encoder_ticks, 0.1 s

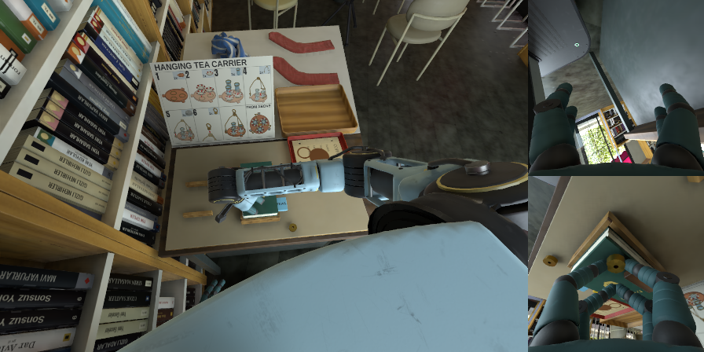R joints 35 25 -74 99 26 -100 44, 386 -125 878, 14 -32 -94, 92 39 1, 18, tips 18 -17 130, 19 17 131, -19 5 127, -19 -5 127. L joints -21 -1 4 52 -103 48 -86, 184 86 649, 24 -71 -66, 88 -12 46, 112, tips 19 66 131, 19 -66 131, -19 -66 131, -19 66 131. Torso joints 847. Base. Head -27 60. Camera 112 -31 1529, 44 -23 -87, -46 -89 0
2444,2336,1203,3175,2338,906,2551,18,18,-17,130,19,17,131,-19,5,127,-19,-5,127,1805,2035,2090,2644,876,2600,1072,112,19,66,131,19,-66,131,-19,-66,131,-19,66,131,847,0,0,2048,1739,2733

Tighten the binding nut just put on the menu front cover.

2406,2282,1288,3113,2351,836,2739,4,19,10,116,19,-22,105,-19,-21,108,-19,20,108,1806,2035,2090,2643,877,2600,1071,112,19,66,131,19,-66,131,-19,-66,131,-19,66,131,847,0,0,2048,1739,2732
